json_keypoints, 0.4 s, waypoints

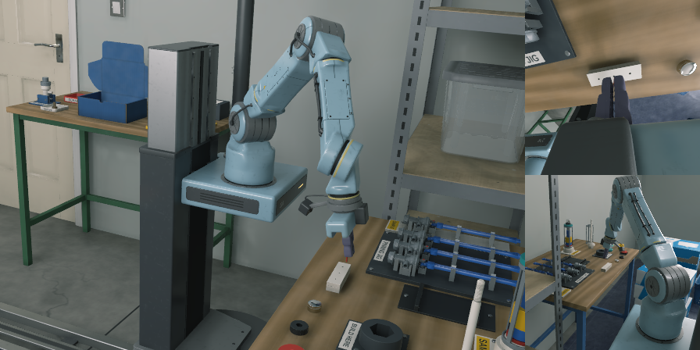R 459 -436 72, 21 0 -98, -1 -100 -1, 3. Base. Camera 639 -1493 566, -32 89 -31, 93 36 7
{"arm": {"points": [433.3, -436.8, 189.0, 458.9, -424.8, 71.8, 458.8, -447.8, 71.7]}, "base": [0.0, 0.0, 0.000]}

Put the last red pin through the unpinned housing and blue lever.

{"arm": {"points": [504.7, -304.9, 193.4, 530.1, -294.3, 76.1, 530.0, -314.6, 76.0]}, "base": [-0.1, -0.1, 0.000]}
